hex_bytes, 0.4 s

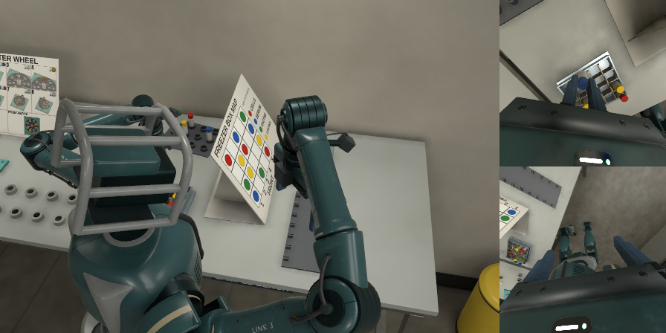R 78 676 625, 0 100 0, 47 0 -88, 110. L -288 986 1108, 12 99 8, 52 1 -86, 19. Base. Camera 1122, -1 68 73, 100 2 0

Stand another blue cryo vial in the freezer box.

80080080080080080000072F8897E87F58047FFE27800800800
